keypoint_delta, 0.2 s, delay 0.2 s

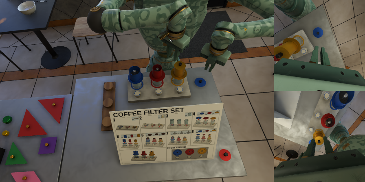R 106 571 519, 0 100 0, -69 0 72, 28. L 285 664 511, 0 100 1, 80 1 -59, 9. Base. Camera 838, -8 85 52, 100 9 0

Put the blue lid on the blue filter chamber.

R500500500 L502531509504499497496499502 B500500500
